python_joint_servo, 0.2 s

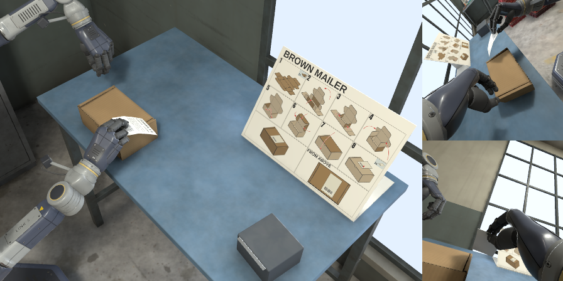R joints 54 -11 -55 117 -109 15 118, 523 -108 966, 88 34 -32, 38 -11 92, 0, tips 15 42 123, 23 53 125, 6 53 125, -10 43 56, -22 42 51. L joints 23 85 -55 45 93 -95 -61, 609 139 962, -1 3 -100, -10 99 3, 11, tips 15 -34 124, 24 -60 125, 7 -59 125, -10 -41 66, -21 -39 59. Torso joints 473. Base. Camera 131 -902 1864, 44 50 -75, 74 -67 0
right.servo_j([0.941, -0.190, -0.961, 2.045, -1.905, 0.258, 2.064])
right.gripper.move(0.000)
right.move_thumb(0.015, 0.042, 0.123)
right.move_index(0.023, 0.053, 0.125)
right.move_middle(0.006, 0.053, 0.125)
right.move_ring(-0.010, 0.043, 0.056)
right.move_little(-0.022, 0.042, 0.051)
left.servo_j([0.394, 1.492, -0.955, 0.793, 1.623, -1.660, -1.056])
left.gripper.move(0.011)
left.move_thumb(0.015, -0.034, 0.124)
left.move_index(0.024, -0.060, 0.125)
left.move_middle(0.007, -0.059, 0.125)
left.move_ring(-0.010, -0.041, 0.066)
left.move_little(-0.021, -0.039, 0.059)
torso.move(0.473)
base.move(0.000, 0.000, 0.000)

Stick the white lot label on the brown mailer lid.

right.servo_j([1.156, -0.180, -1.322, 1.982, -2.199, 0.134, 2.311])
right.move_thumb(0.016, 0.055, 0.118)
right.move_index(0.021, 0.045, 0.122)
right.move_middle(0.005, 0.045, 0.120)
left.servo_j([0.375, 1.502, -0.954, 0.754, 1.618, -1.657, -1.075])
left.gripper.move(0.010)
left.move_middle(0.006, -0.060, 0.125)
left.move_little(-0.022, -0.039, 0.060)
